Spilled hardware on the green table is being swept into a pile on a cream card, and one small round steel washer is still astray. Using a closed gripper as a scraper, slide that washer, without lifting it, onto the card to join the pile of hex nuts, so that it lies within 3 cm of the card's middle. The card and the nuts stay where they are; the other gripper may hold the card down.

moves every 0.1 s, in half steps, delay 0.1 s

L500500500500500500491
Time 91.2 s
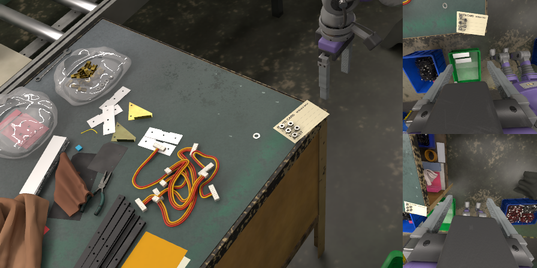C550 R529733580501600501559498581080e627692559 L542736470500600500560499580080e640647478

L490504501502492502500
L472510504504480504472
L447520505503466508500
L425532507505450512472
L415540511507440517500
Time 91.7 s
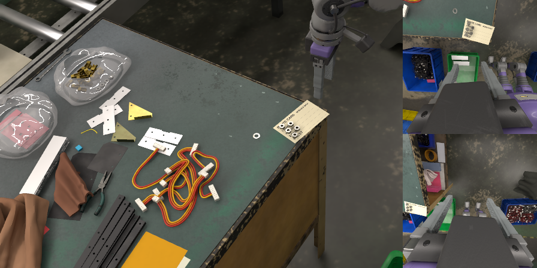C550 R529733580501600501559498581080e627692559 L534740471495600502543500590045e636647478

L409544510504436518472
L411546510502434518500
L413550510500434520484
L417556507498432520500
L421562505496432520500
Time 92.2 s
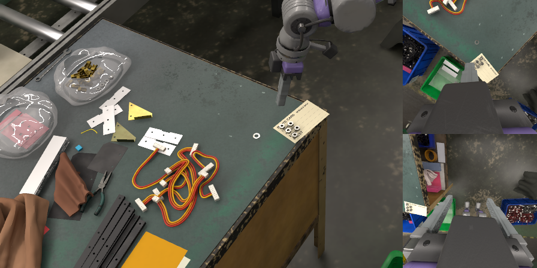C550 R529733580501600501559498581080e627691559 L509753475478597496483500599000e618652478

L428570502492434517500
L434576500490434517500
L448574499491440515500
L468568499491448511500
L482554498491458507500
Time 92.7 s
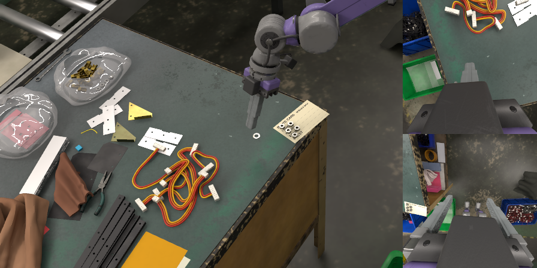C550 R529733580501600501559498581080e627691559 L490773475472592473430500572000e598663482

L490538499493470505500
L496522500496482504500
hold
hold
L500500498
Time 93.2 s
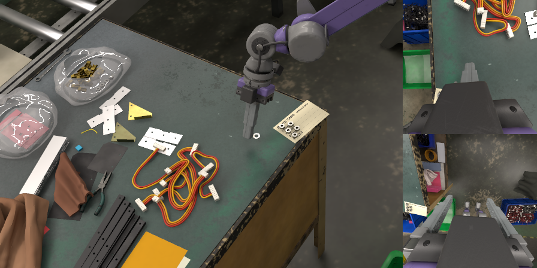C550 R529733580501600501559498581080e627692559 L488780475475590464418500557000e590671485

hold
hold
hold
hold
L506516503
L512530505
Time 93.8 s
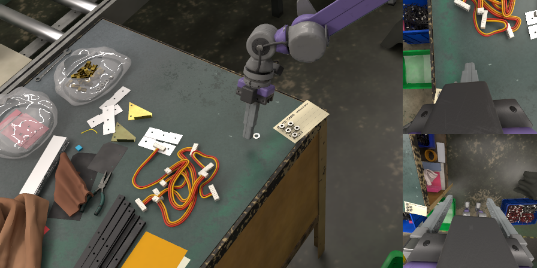C550 R529733580501600501559498581080e627692559 L488781475475590464418500557000e590671485

L512526505
L508518505
L506512505
L505508507
L507504513
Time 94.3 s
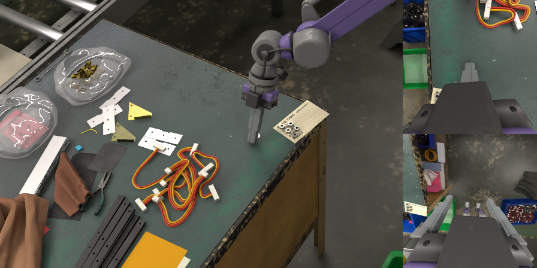C550 R529733580501600501559498581080e627692559 L491786476475590464418500557000e588672485

L512504521
L517504530
L521506532
L521506532
L521506532
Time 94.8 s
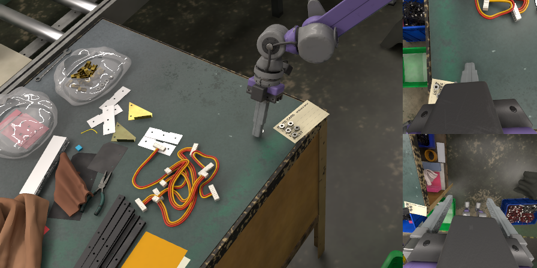C550 R529733580501600501559498581080e627692559 L494786482475589463418500557000e590671487

L521506534
L523506538
L523506538
L521506536
L521506536
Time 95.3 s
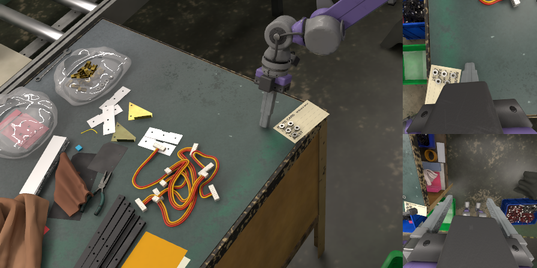C550 R529733580501600501559498581080e627692559 L499786489474589463418500557000e592670490

L523506536
L523506536
L523506536502500498500
L519506532
L514506525
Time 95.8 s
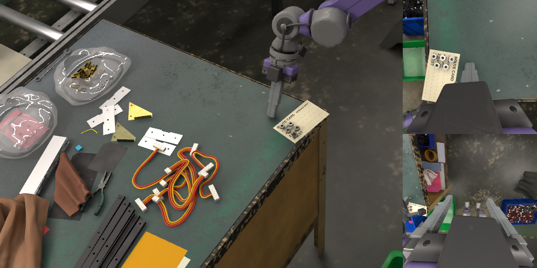C550 R529733580501600501559498581080e627692559 L504786497475590464417500556000e595668493

L509506517
hold
L503506508
hold
L501506506502504498500
L497502506502522498500
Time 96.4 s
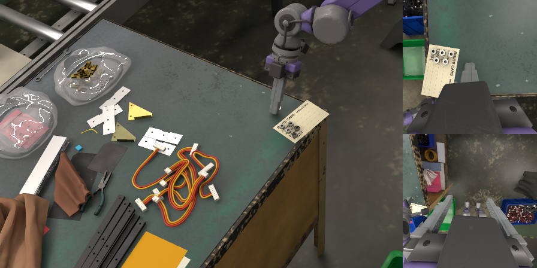C550 R529733580501600501559498581080e627692559 L506786499475589463417500556000e596668493

L493498505502542498500
L492496505502550498500
L493498505502552500500
L495500506500552500500
L497500506500552500500
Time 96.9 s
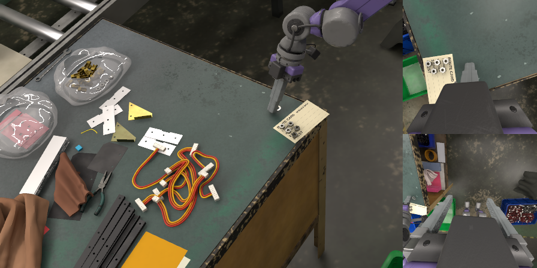C550 R529733580501600501559498581080e627692559 L505786500464590475443500582000e599665491

L497500508500550500500
L497500506500550500500
L497500508500552500500
L499498508502552500500
L501498510500552500500
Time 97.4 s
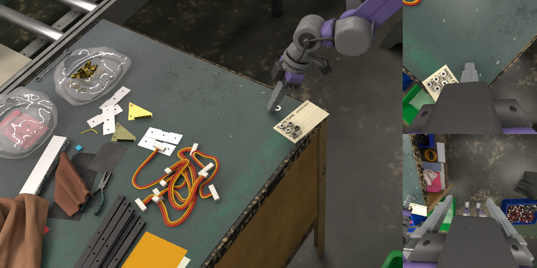C550 R529733580501600501559498581080e627692559 L505786501457590494488500599000e601662487

L501500508500552500500
L501500508500552500500
L501500506500552500500
L503500506500552500500
L503500506500552500500
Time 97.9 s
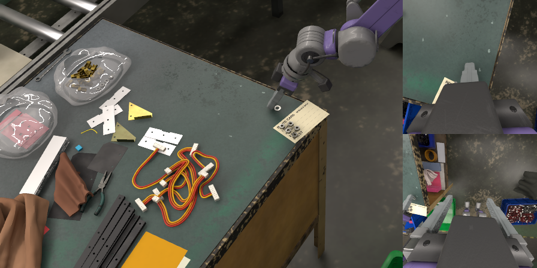C550 R529733580501600501559498581080e627692559 L505785503459590516536500593000e601661484

L505502507500552500500
L505504507500548500500
L504504502500530500500
L504506500
L506506497
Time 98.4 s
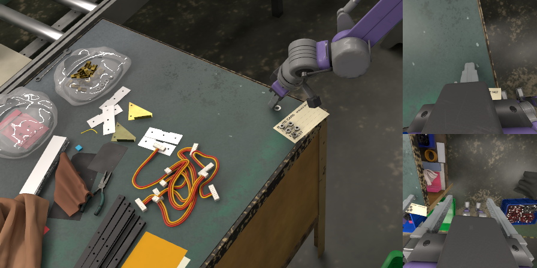C550 R529733580501600501559498581080e627692559 L507786504469590531571500570000e598663481

L511506491
L520506482
L527506472
L531506467
L531506465498500498500
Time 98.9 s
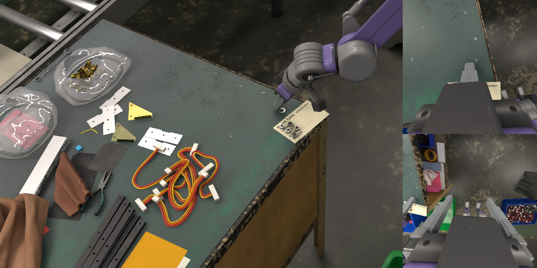C550 R529733580501600501559498581080e627691559 L510786501469590532572500570000e599662480

L522506474
hold
hold
L503506494
L503506494496500496500
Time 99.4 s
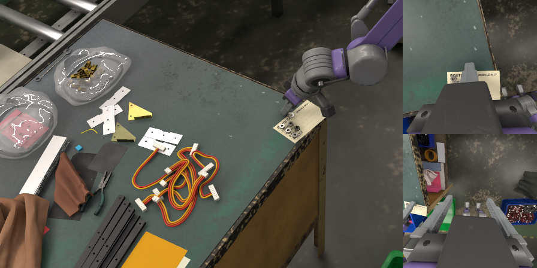C550 R529733580501600501559498581080e627692559 L514786497469590532572500570000e601661479

L498504498489500489500
L496500502480500480500
L496500504476500476500
L498500504474500476500
L500502502474502478500
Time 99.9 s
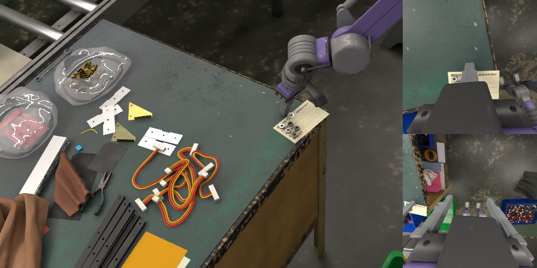C550 R529733580501600501559498581080e627692559 L514786497483597519572499569000e600662481

L500502502476502478500
L500502502476500478500
L500504502478500478500
L500504500487502487500
L502504498
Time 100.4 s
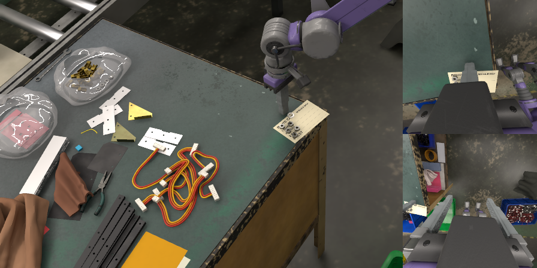C550 R529733580501600501559498581080e627692559 L514786497503600498573499569000e594667485

L508504495
L513504489
L518504483
L518504481502500502500
L518502481504500504500
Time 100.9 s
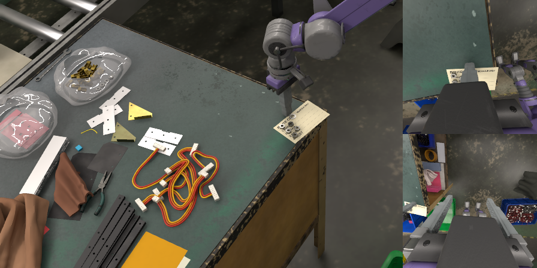C550 R529733580501600501559498581080e627692559 L516786495503600497573500568000e595667485

L518502481504500502500
L516502481
L511502485
L507502493500500500500
hold
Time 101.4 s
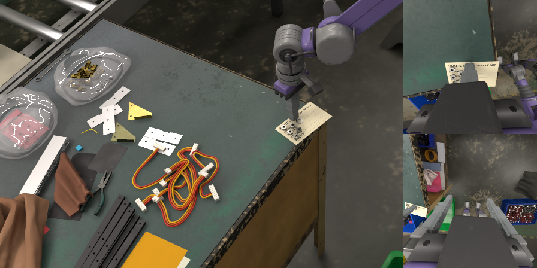C550 R529733580501600501559498581080e627692559 L520786491501600500573499569000e598664483

hold
hold
L498498502
L495492506
L491476511
L489458513500500500540
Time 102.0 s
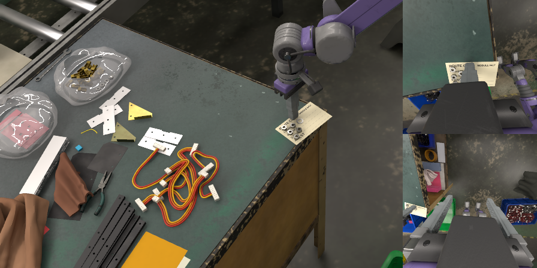C550 R529733580501600501559498581080e627692559 L519785492501600500573499569000e598664483

L487438515
L484424517500500502540
L484416517500500502540
L484412517500500500540
L485424515500500500540
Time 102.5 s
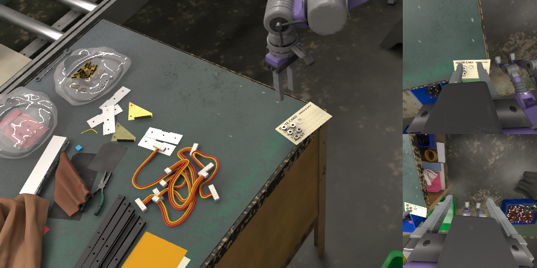C550 R529733580501600501559498581080e627692559 L515765496501600499573500568039e604659483

L489442511500500500533
L493470505
L498490502
hold
hold
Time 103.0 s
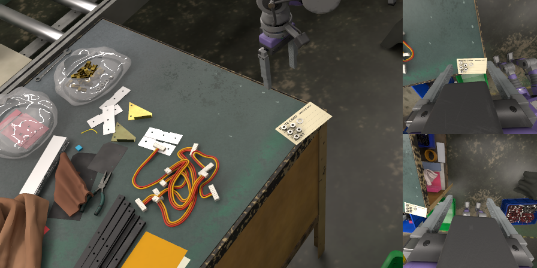C550 R529733580501600501559498581080e627692559 L513755498501600499573500569079e607657483

hold
hold
hold
hold
hold
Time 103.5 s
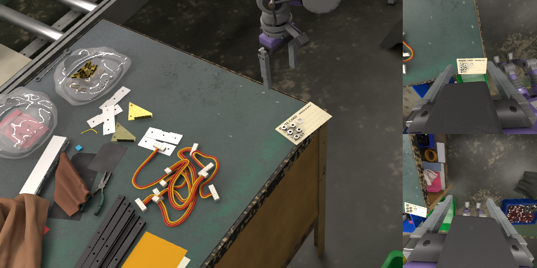C550 R529733580501600501559498581080e627692559 L513755498501600499573500568079e607657483

hold
